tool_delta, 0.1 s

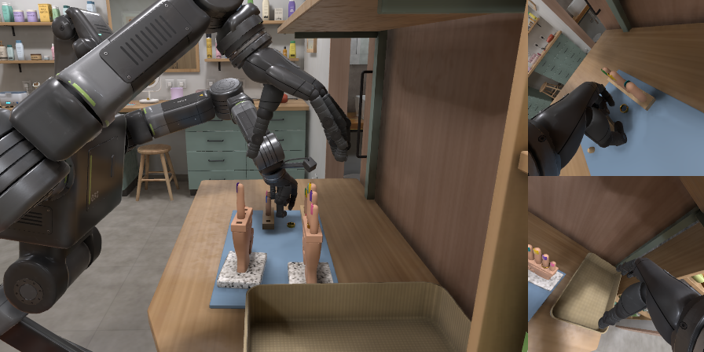R 42 132 542, 1 100 -1, 100 -1 -5, 96, tips 15 -12 123, 21 106 124, 4 106 125, -13 107 122, -28 104 102. L 58 420 1001, 0 100 0, -39 0 -92, 20, tips 17 -22 106, 17 -71 107, 6 -44 74, -10 -41 66, -21 -39 59. Camera 475, 0 30 95, 100 1 0

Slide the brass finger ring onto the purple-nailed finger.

R500500500 L502482520500500498499t500500500i500499501m500500500r500500500l501500500
